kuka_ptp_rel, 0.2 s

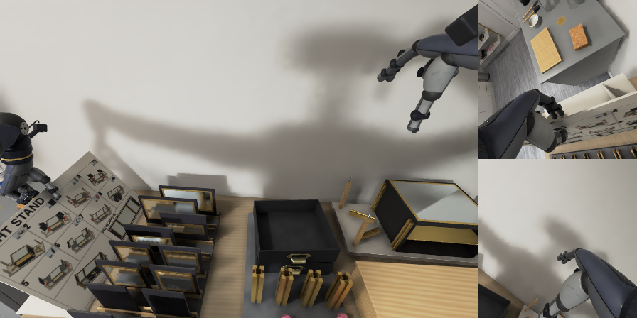R joints 113 64 -69 118 72 -82 49, 518 -251 563, 42 4 -91, 90 8 42, 96, tips 15 -12 123, 23 106 124, 6 106 125, -10 40 66, -21 39 60. L joints 92 54 -98 38 86 -95 84, 553 582 234, -4 -49 -87, 23 -85 47, 26, tips 15 -23 124, 25 -63 125, 6 -65 125, -10 -41 59, -22 -40 54. Torso joints 760. Base. Head 3 35. Camera 138 5 689, 82 5 -57, 6 -100 0

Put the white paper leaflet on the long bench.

R: PTP_REL {A1 0.00, A2 0.06, A3 0.02, A4 0.05, A5 0.02, A6 0.01, A7 0.00}
L: PTP_REL {A1 0.03, A2 0.09, A3 0.00, A4 0.20, A5 -0.01, A6 -0.01, A7 0.10}
L: GRIP(33.6)
L: SET_thumb({thumb_x -0.4, thumb_y -4.2, thumb_z 0.5})
L: SET_index({index_x -1.1, index_y -1.2, index_z -0.2})
L: SET_ring({ring_x 0.1, ring_y 0.3, ring_z 3.6})
L: SET_little({little_x 0.1, little_y 0.7, little_z 2.3})
